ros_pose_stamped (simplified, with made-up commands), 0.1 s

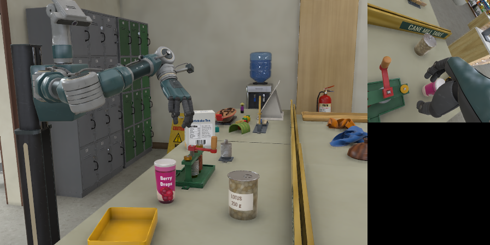R 534 -253 212, -3 -1 -100, 59 -81 -1, 49, tips 15 14 124, 24 78 126, 6 79 125, -10 40 66, -21 39 59. Camera 632 -1359 414, -8 98 -18, 100 8 -2
pose: {position: {x: 0.5338, y: -0.2533, z: 0.2125}, orientation: {x: 0.951, y: 0.308, z: -0.017, w: 0.001}}
gripper: {position: 0.0494}
thumb: {thumb_x: 0.0153, thumb_y: 0.0144, thumb_z: 0.1245}
index: {index_x: 0.0237, index_y: 0.0783, index_z: 0.1256}
middle: {middle_x: 0.0059, middle_y: 0.0791, middle_z: 0.1254}
ring: {ring_x: -0.0099, ring_y: 0.0397, ring_z: 0.0660}
little: {little_x: -0.0213, little_y: 0.0386, little_z: 0.0593}

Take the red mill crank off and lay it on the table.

pose: {position: {x: 0.5502, y: -0.2431, z: 0.2123}, orientation: {x: 0.973, y: 0.229, z: -0.018, w: 0.002}}
gripper: {position: 0.0478}
thumb: {thumb_x: 0.0153, thumb_y: 0.0147, thumb_z: 0.1245}
index: {index_x: 0.0237, index_y: 0.0785, index_z: 0.1250}
middle: {middle_x: 0.0059, middle_y: 0.0775, middle_z: 0.1249}
ring: {ring_x: -0.0100, ring_y: 0.0398, ring_z: 0.0658}
little: {little_x: -0.0213, little_y: 0.0396, little_z: 0.0593}
